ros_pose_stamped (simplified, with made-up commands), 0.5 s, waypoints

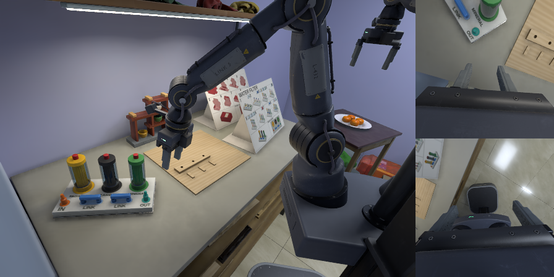R 440 -64 485, 0 0 -100, 0 -100 0, 110. L 34 603 209, 5 14 -99, 93 -36 0, 49. Base. Camera -482 463 603, 86 6 -50, 12 -99 8
right_pose: {position: {x: 0.4404, y: -0.0641, z: 0.4855}, orientation: {x: 1.000, y: 0.000, z: -0.001, w: 0.001}}
right_gripper: {position: 0.1100}
left_pose: {position: {x: 0.0345, y: 0.6028, z: 0.2089}, orientation: {x: -0.822, y: -0.564, z: -0.062, w: 0.043}}
left_gripper: {position: 0.0494}
base: {forward: 0.0000, left: 0.0000, turn_left: 0.000}

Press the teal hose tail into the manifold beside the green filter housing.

right_pose: {position: {x: 0.4403, y: -0.0640, z: 0.4854}, orientation: {x: 1.000, y: 0.000, z: -0.001, w: 0.001}}
left_pose: {position: {x: 0.0350, y: 0.5921, z: 0.2225}, orientation: {x: -0.822, y: -0.564, z: -0.061, w: 0.040}}
